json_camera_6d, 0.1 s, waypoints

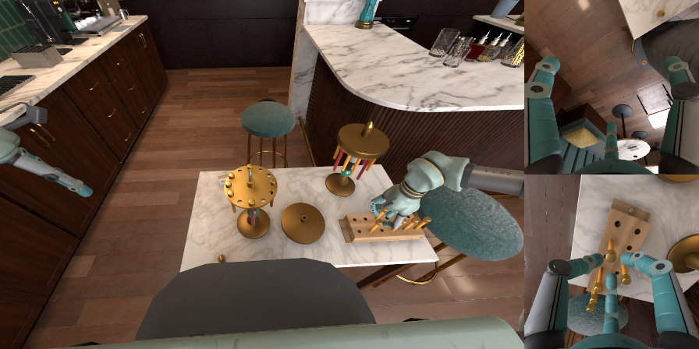R 413 143 659, -1 65 76, 13 -76 64, 29, tips 0 -22 146, 20 11 146, -19 11 146. L -417 34 363, 0 65 76, 100 -4 4, 142, tips 0 82 147, 71 -41 147, -71 -41 147. Base. Camera 760, 0 -65 -76
{"right": {"position": [0.413, 0.143, 0.659], "rotation": [-0.991, -0.104, 0.080, 0.132, -0.756, 0.641], "gripper": 0.029, "thumb": [0.000, -0.022, 0.146], "index": [0.020, 0.011, 0.146], "middle": [-0.019, 0.011, 0.146]}, "left": {"position": [-0.417, 0.034, 0.363], "rotation": [-0.059, -0.762, 0.645, 0.998, -0.045, 0.038], "gripper": 0.142, "thumb": [0.000, 0.082, 0.147], "index": [0.071, -0.041, 0.147], "middle": [-0.071, -0.041, 0.147]}, "base": [0.000, 0.000, 0.000]}

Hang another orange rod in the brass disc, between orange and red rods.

{"right": {"position": [0.418, 0.144, 0.661], "rotation": [-0.991, -0.107, 0.084, 0.136, -0.757, 0.639], "gripper": 0.027, "thumb": [0.000, -0.021, 0.146], "index": [0.020, 0.012, 0.146], "middle": [-0.020, 0.011, 0.146]}, "left": {"position": [-0.417, 0.034, 0.363], "rotation": [-0.059, -0.763, 0.644, 0.998, -0.045, 0.038], "gripper": 0.142, "thumb": [0.000, 0.082, 0.147], "index": [0.071, -0.041, 0.147], "middle": [-0.071, -0.041, 0.147]}, "base": [0.000, 0.000, -0.001]}
